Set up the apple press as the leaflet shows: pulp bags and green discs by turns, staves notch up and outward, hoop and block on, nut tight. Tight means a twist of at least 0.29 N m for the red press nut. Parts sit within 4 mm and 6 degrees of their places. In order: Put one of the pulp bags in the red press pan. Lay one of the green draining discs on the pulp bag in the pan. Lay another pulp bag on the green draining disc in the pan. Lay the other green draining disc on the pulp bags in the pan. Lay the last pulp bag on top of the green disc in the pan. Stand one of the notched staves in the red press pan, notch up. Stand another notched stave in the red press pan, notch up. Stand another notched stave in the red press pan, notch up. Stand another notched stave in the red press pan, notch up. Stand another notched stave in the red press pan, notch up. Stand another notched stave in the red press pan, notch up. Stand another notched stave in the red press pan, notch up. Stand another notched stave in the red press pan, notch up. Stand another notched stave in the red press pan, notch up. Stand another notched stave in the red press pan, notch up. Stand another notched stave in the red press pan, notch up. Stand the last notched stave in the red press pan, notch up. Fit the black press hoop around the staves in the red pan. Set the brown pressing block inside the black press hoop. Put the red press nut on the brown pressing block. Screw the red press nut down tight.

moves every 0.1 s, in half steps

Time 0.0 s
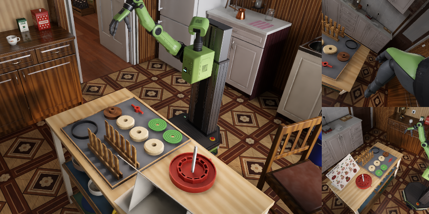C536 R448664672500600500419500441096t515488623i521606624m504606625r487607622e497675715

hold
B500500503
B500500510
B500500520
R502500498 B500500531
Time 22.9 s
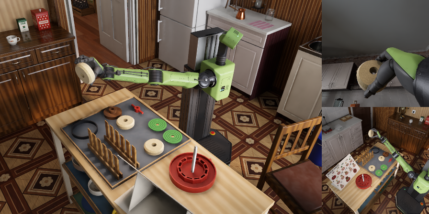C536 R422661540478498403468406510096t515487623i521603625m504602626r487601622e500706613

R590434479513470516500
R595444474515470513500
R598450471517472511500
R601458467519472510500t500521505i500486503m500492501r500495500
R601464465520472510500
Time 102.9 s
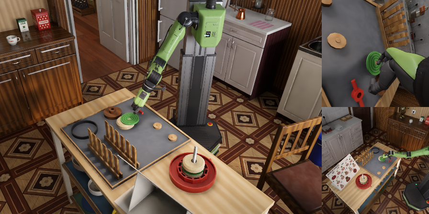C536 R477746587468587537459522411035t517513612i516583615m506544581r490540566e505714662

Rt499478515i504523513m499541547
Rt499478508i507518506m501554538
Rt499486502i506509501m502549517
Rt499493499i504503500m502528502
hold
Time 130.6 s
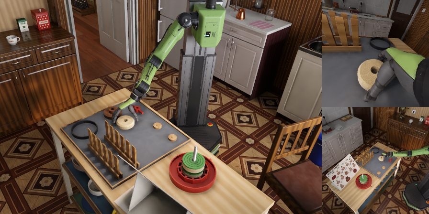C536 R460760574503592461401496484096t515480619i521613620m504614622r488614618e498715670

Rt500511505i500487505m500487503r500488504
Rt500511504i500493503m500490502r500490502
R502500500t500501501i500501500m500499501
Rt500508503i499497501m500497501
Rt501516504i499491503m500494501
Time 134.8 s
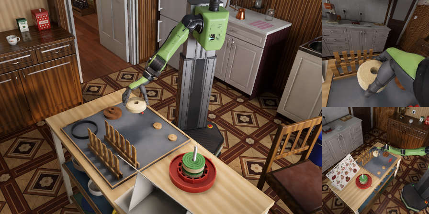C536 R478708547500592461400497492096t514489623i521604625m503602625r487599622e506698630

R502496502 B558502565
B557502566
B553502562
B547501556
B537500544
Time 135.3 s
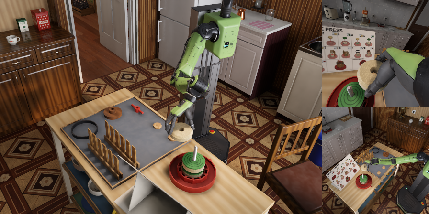C536 R537708494510592463406497466096t514489623i521604625m503602625r487599622e538698586

B525500530
R495494507 B512499516
R493494508m502491501r500497501
R493494506
hold
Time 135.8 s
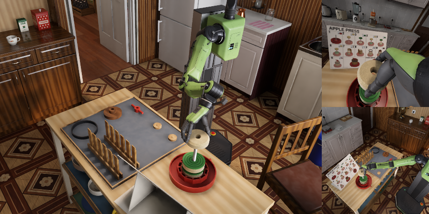C536 R549708486512592463408497462096t514489623i521604625m504602625r487599622e547698577

hold
Ri498489503r500499500
hold
hold
hold
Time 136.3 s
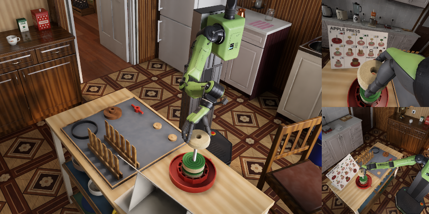C536 R550708486512592463408497461096t514489623i521604625m504602626r487599622e547698577

hold
B500500500
hold
hold
hold
hold
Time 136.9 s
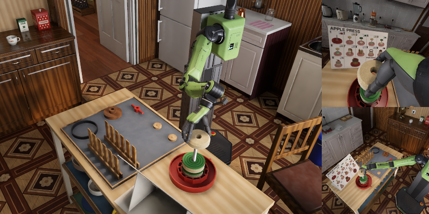C536 R550708486512592463408497461096t514489623i521604625m504602626r487599622e547698577

R499518504494504499500
R496536509487506499500
R496542509489506498500
R497534505494502499500
R500534502
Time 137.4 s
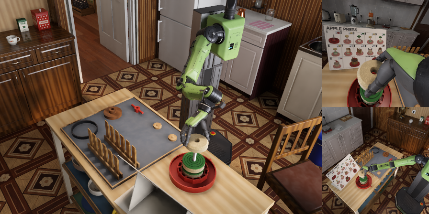C536 R549716487512589457407495465096t514489623i521604625m504602626r487599622e544703582

R502540502500498500500
R502552502500496500500
R500566500500494500500
R500570500500494500500
R500566500500492500500m501491500r501497500
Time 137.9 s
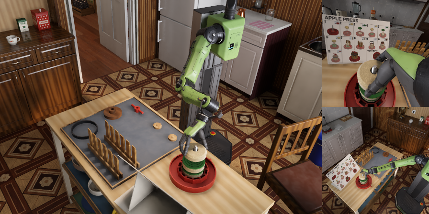C536 R549731487513589457408495461096t514489623i521604625m504602626r487599622e543708586

R500546502
R500530502498496500500t500517504i499492502m501493500r500498500
Rt500506502i500498501m501498500r500500501
R502504502t500499500i500501500m500501500r500501500
Rt500499500i500503499m500503500r500503500
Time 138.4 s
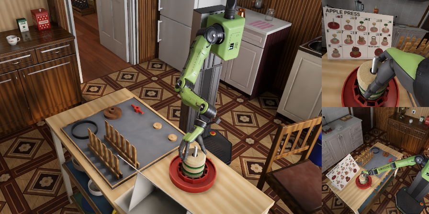C536 R549738487515589457409495458096t515486622i521604625m504603625r487599622e543710588

Rt500499500i500504499m500504500r500504500
R500500500t500497499i500504498m500504499r500505500
Rt500494497i500506497m500506498r500510497
Rt500497498i500504498m500505498
Rt501499499i500505497
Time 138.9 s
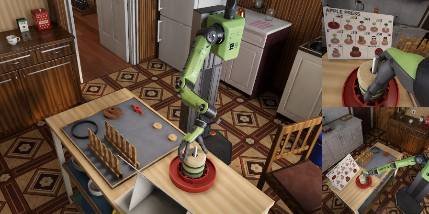C536 R549739487515589457409495458096t514481620i521607623m504610624r487610620e543710588

Rt501502500i500504498
hold
hold
R500496500
R500480500500502500500
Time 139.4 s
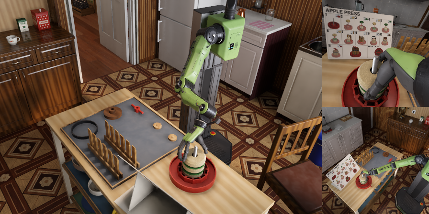C536 R549738487515589457409495458096t515483620i521607624m504611623r487611619e543710588

R500464502500506500500
R495458517500512500500
R489460535500518500500
R480464551500524500500
R477468556500526500500
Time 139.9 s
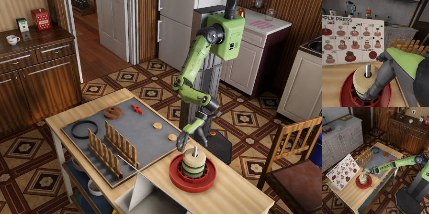C536 R547729493509589455405495470096t515483620i521607624m504611623r487611619e539708589

R482476549502524502500
R487482535502518500500
R493490518502510500500
hold
hold
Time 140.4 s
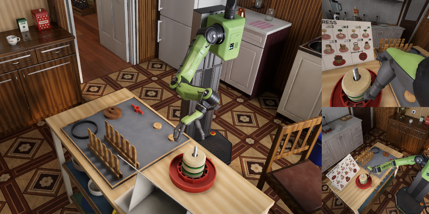C536 R544725500503589455402495483096t515483620i521607624m504611623r487611619e536707590

hold
hold
Rt500501501i499503498m500493500r500499500
Rt500502502i497502499m500466496r500478502
Rt500504503i496500500m501442477r501445489
Rt500504502i496499500m502446459r502434459
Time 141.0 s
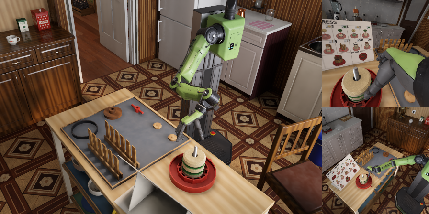C536 R544725500503589455402495483085t515485622i517607623m503563610r488570616e536707590

Rt500504501m503468457r503454450
hold
hold
Rm500499497r500500494
Rt500502501i500497501r500501495
